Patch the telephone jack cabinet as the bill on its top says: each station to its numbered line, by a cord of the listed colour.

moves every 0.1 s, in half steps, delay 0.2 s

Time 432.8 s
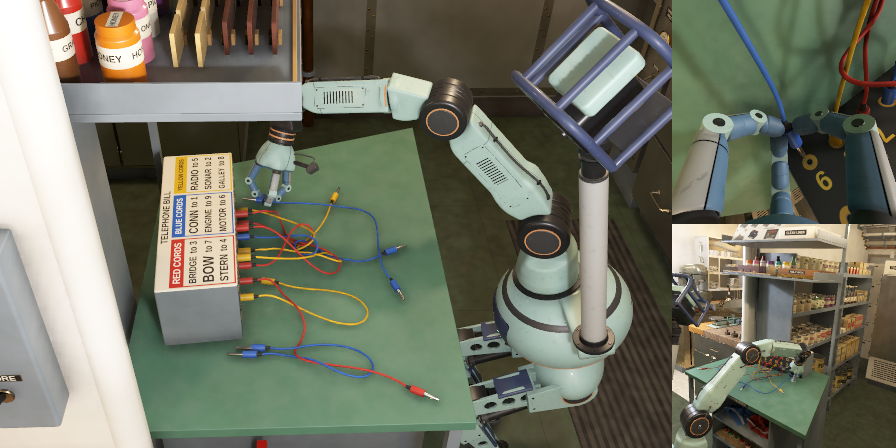C540 R463770585477589461429457444007t500492631i512511633m490500630e561705587

R486504497500496511500
R486500497
R487500498
R487500498
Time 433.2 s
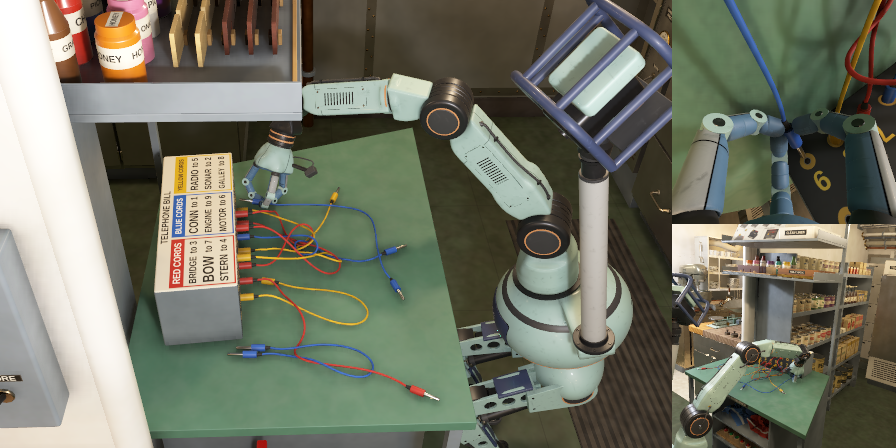C540 R460771584472587459434452443007t500492631i512511633m490500630e561705587

R489496498
R491496499
hold
R498502501
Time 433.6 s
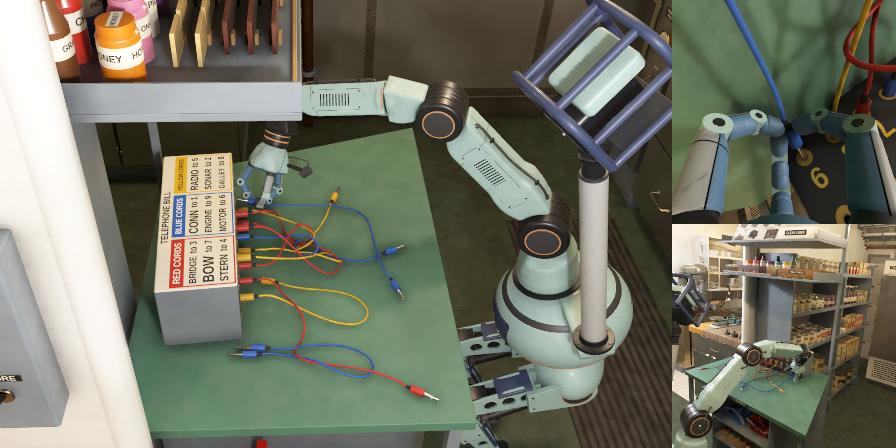C540 R457771584472587459434452443007t500492631i512511633m490500630e559707587

hold
hold
R499496503499502503500
R499492503
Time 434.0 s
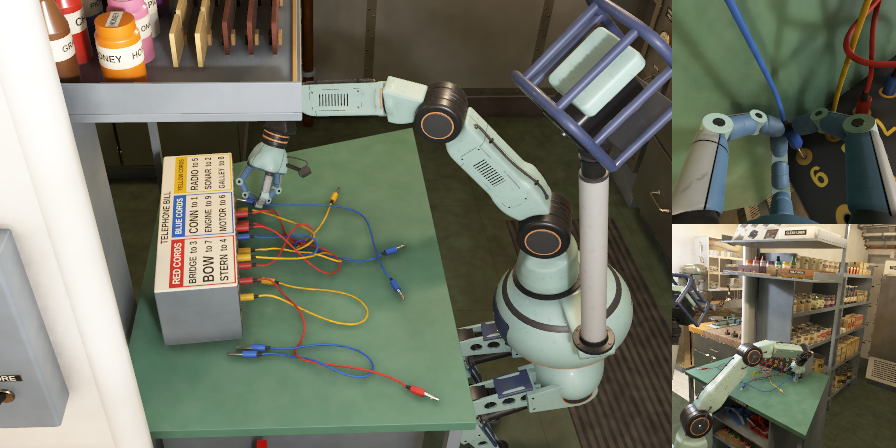C540 R457771584472587459434452443007t500492631i512511633m490500630e559708587

R497488503497504510500t500508495i486488489m512499493
R492486503495506517500t500507496i486488490m511500494
R490488502494508524500t500508495i485488489m512499493
R489496500492510526500i486488489m511500493
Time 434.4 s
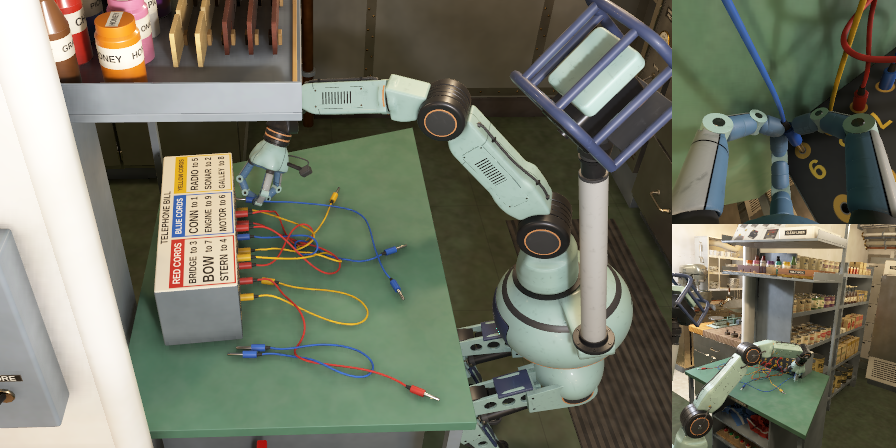C540 R456769585466584459435447445006t500492631i512511633m491500630e560706587

R489498498491510529500t500509494i484487488m512499491
R487500498492512531500t500510493i483486486m514498490
R487500500493512528500t500511492i482485484m515498488
R487500498494510524500m515498489
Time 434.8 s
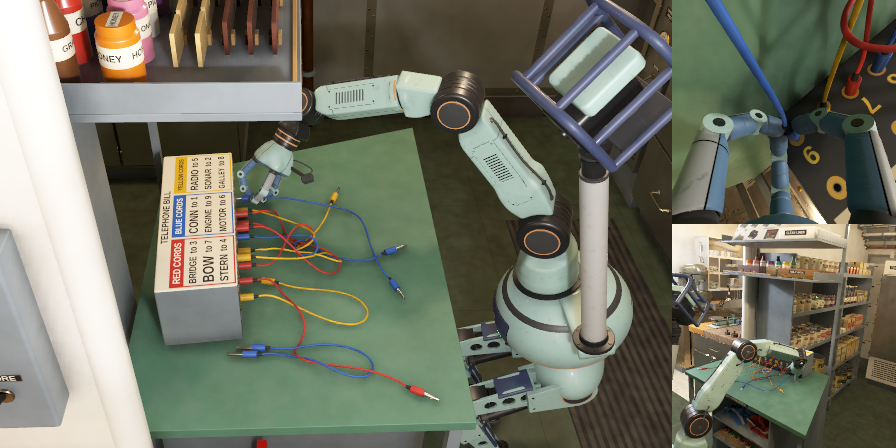C540 R454768584448573456444432453006t500492631i512511633m491499630e566701586

R489502498497506514500
Ri482486485
hold
hold
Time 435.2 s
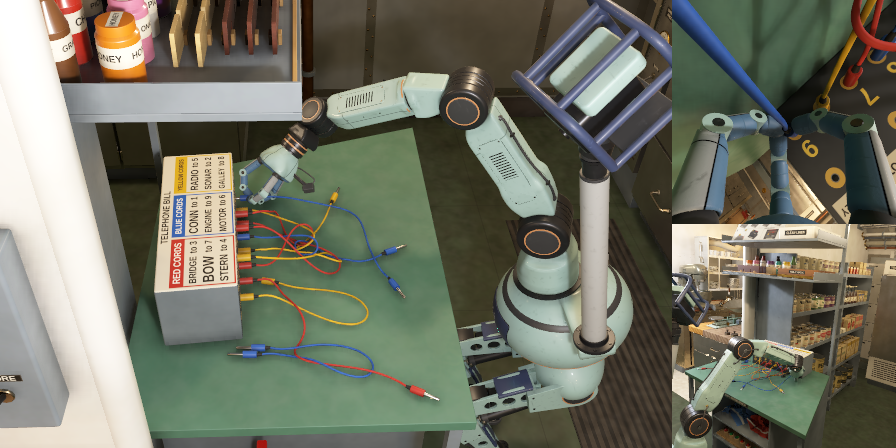C540 R453768584436564457451423459006t500492630i512511633m491499630e570698585

R482500498499500503500
R473500497498502505500
R471500496498502505500
R478500497499502504500
R480500499
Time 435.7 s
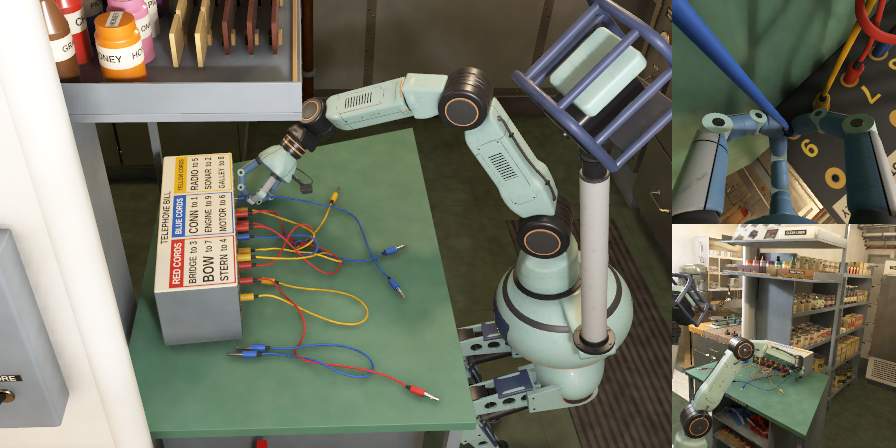C540 R451768584434562457452422460006t500492630i512511633m491498630e569698585

hold
hold
hold
R486500497499500504500
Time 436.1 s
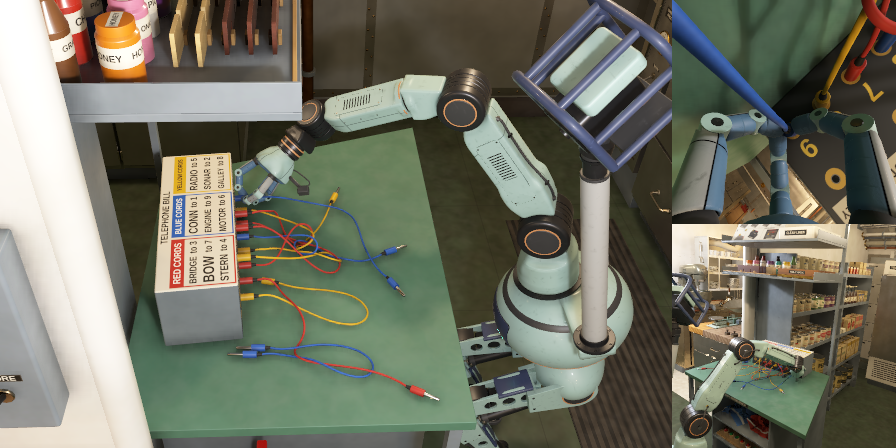C540 R449767584433561458453421460006t500492630i512510633m491498629e569699585

R486500497498502507500
R488500496498502505500
hold
hold
